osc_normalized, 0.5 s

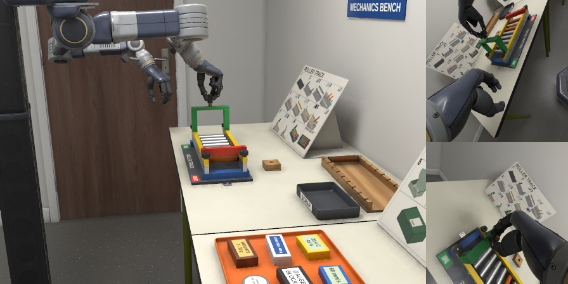R 537 69 199, 3 -1 -100, 97 23 3, 10, tips 16 32 124, 24 56 125, 8 58 125, -10 43 56, -22 42 51. L 400 301 152, -1 0 -100, -64 77 0, 30, tips 15 -25 124, 24 -69 125, 7 -69 125, -10 -40 66, -22 -39 59. Base. Camera 16 -1517 511, 30 91 -28, 95 -32 -2

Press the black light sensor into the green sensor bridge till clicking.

[-0.003, 0.002, -0.035, 0.000, 0.000, 0.000, 1.00, -0.002, -0.019, 0.013, 0.000, 0.000, 0.000, 0.001, 0.007, 0.007, 0.000, 0.000, 0.000, 0.000, 0.000, 0.000, 0.000, 0.000, 0.000, 0.000, 0.000, 0.000, 0.38, 0.000, 0.000, 0.000, 0.000, 0.000, 0.000, 0.000, 0.000, 0.000, 0.000, 0.000, 0.000, 0.000, 0.000, 0.000, 0.000, 0.000, 0.000]
